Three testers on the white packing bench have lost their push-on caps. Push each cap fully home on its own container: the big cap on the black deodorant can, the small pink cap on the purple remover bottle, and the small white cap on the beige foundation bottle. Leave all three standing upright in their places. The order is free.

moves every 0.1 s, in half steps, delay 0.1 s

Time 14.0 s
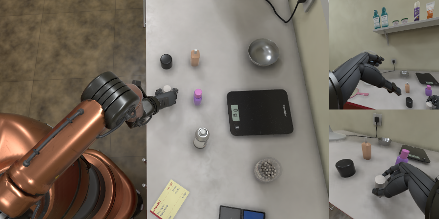C570 R487750356499575566600500502025t513512605i512563605m506537562r492533555e461643306 L432662406569556455429542444080t513510603i518411604m503411605r489410602e348596371

Rt500504500i500495500
Rt500505500i500495500
Rt499505500i500495500
Rt499505500i500495500
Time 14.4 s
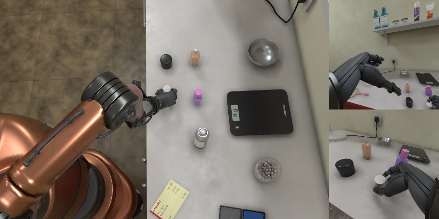C570 R487750356499575566600500502018t513517605i513557605m506537562r492533555e461643306 L431662406569556455429542444080t513510603i518411604m503411605r489410602e348596371

Rt500503499i500497499
Rt501507498i501493498m500500499r500501499
R500500500t501512497i502488496m500500497r500500498
Rt501513497i502487496r500500497
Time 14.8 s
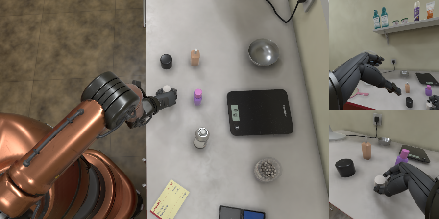C570 R487750356499575566600500502016t512518605i512556606m506537562r492533555e461643306 L431662406569556455429542444080t513510603i518411604m503411605r489410602e348596371

Rt501513497i502487496m500500497
R501496502m500500497r500500498
R506482506r500500498e495484504
R515466514t501513497m500500497r500500498e496472501
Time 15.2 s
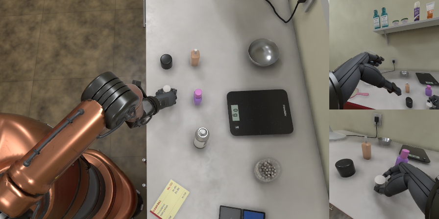C570 R487750356499575566600500502014t513519604i513555605m506537559r492534552e461643306 L432662406569556455429542444080t513510603i518411604m503411605r489410602e348596371

R526452523e499462496
R537442530m500500498r500501498e498456494
R549440535m500500498r500501498e498456492
R556442537500502500500e496466495
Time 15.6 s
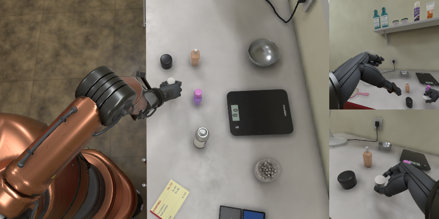C570 R491742360499575566600500502014t513519604i513555605m506537556r492534550e460635305 L431663406569556455429542444080t513510603i518411604m503411605r489410602e348596371

R558446538
R559448540m500501499r500501499
R558454538
R555462535502502499500
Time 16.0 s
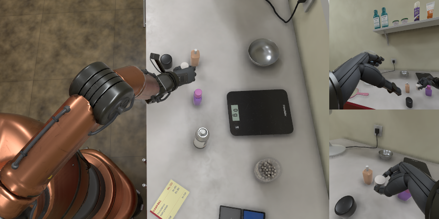C570 R505728370500575566600500501014t513519604i513555605m506537554r492535548e460629304 L431662406569556455429542444080t513510603i518411604m503411605r489410602e348596371

R537476526
R521488519
R507494510
hold
